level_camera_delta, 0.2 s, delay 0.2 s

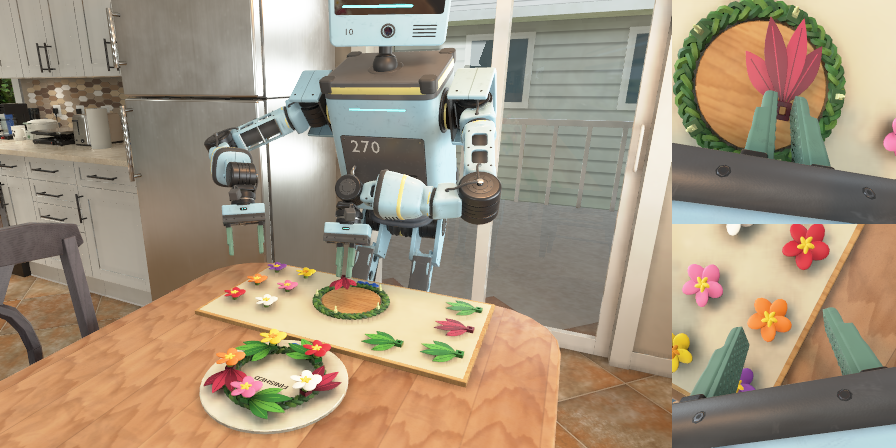R -241 427 1160, 10 88 -47, -98 0 -21, 66. L 16 451 1058, -10 89 -44, -97 1 24, 13. Base. Camera 1264, 0 29 96, 100 1 0

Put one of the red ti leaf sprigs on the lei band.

R500500500 L474510500500490500498 B500500500
